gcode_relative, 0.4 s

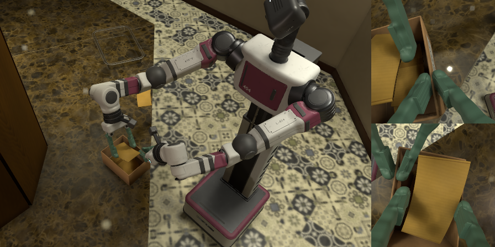R 585 -232 108, 11 45 -89, 99 -8 8, 61. L 529 -185 73, 2 -71 -71, -100 -3 0, 1. Camera 1005 344 1124, -51 -38 -77, -68 73 9

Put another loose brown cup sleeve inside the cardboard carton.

T1 G91 G1 X-0.7 Y0.4 Z-40.2 A0.0 B0.0 C0.0 S56.9
T2 G91 G1 X0.0 Y0.1 Z0.0 A0.0 B0.0 C0.0 S0.0
